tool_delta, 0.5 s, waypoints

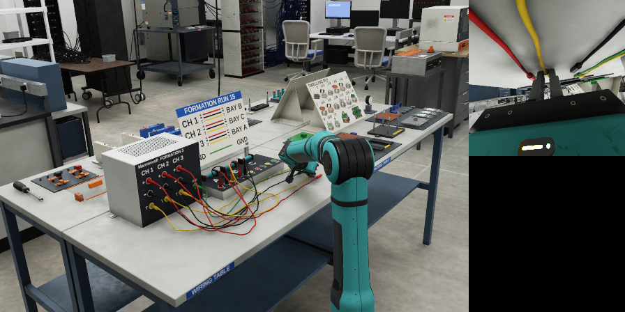R 289 780 1824, 43 67 61, -82 0 58, 11. Camera 795, -2 35 94, 100 5 0

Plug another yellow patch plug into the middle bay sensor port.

R478505469500500500489
